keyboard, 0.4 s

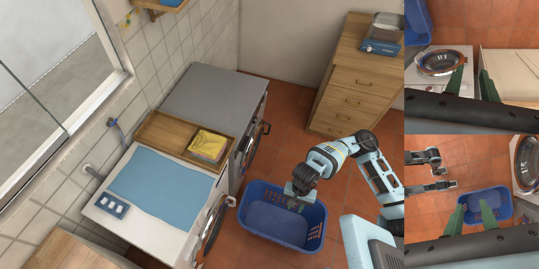R 283 1026 328, -3 97 -25, -90 8 42, 31. L 94 1014 -13, -19 98 9, -63 -5 -77, 31. Base. Camera 2023, -8 82 57, 100 10 0

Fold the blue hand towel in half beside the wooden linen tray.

B 101 41 -2.1
